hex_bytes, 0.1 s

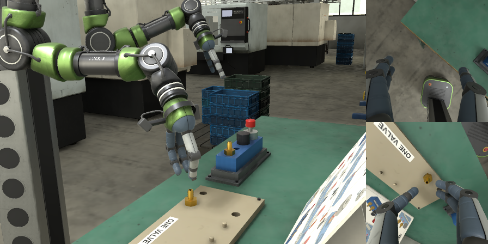R -1 303 735, 12 99 -6, -39 11 91, 34, tips 0 -26 146, 12 25 147, -12 25 147. L 122 178 1344, 37 93 7, 9 4 -100, 126, tips 0 75 145, 12 -74 147, -12 -74 147. Base. Camera 397, -1 26 97, 100 3 0

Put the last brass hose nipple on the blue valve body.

7F97FB87478585781CBA6800800800800800800800800800800800800800800800000800800800800800800800800800800800800
